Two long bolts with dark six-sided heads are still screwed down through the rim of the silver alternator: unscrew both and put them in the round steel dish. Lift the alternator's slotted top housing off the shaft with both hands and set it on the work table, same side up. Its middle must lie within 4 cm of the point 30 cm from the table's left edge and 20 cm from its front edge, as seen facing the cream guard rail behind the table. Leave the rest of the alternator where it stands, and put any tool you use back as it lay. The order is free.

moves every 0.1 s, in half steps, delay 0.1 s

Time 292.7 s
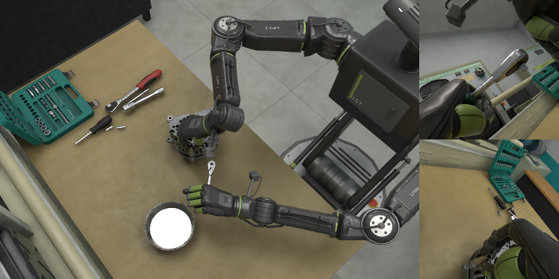C562 R485769389500600500406500534004t515538623i524557625m506556624r490540564l479539558e513723458 L479766346412546509545589492000t524433606i521455562m506460564r490461562l482466550e605754320

R503496500502406501500i499496499r500500497l501501498e509498584
R503496503500394503500t500505498i499495498m500499499r500500497l500501498
R503496503500394503500t499507498m500499499r500500497l500500498
R503496500500396503500t499508497i499494498m500498499r500500497l500500498
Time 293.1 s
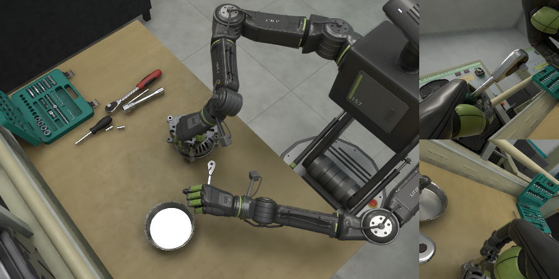C562 R485769389500600501405500470004t516537624i523557625m506556624r491540561l479540555e516724475 L479766346412546509545589492000t524433606i521455562m506460564r490461562l482466550e605754320

R501496498502400501500t500509497l500501498
R500496500500406500500i499494498m500497499r500501498l500501498
R500496500499410502500l500501498
R500496500499412502500m499496498r499501499e500508497
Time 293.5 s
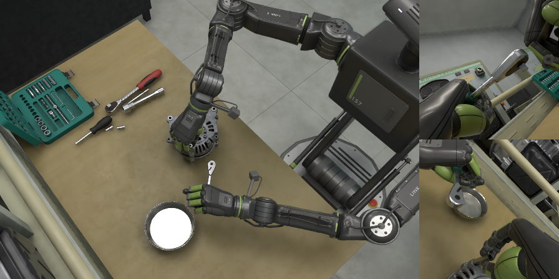C562 R485769389500600501449501414003t514538623i523555625m507557624r491540558l479541552e518726483 L479766346412546509545589492000t524433606i521455562m506460564r490461562l482466550e605754320

R500498500500414500500
R500498500502412501500r499501499l500501499
R500500500502404501500e484524438
R500498500502396501500
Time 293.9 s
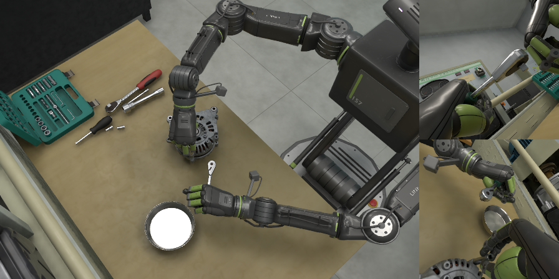C562 R485769389500600501512501401002t514538623i524556625m506556624r490541557l478542551e515729474 L479766346412546509545589492000t524433606i521455562m506460564r490461562l482466550e605754320

R501500498502392501500r500502499
R503498500502390501500e489488375
R503498500503390503500
R503498500503400503500
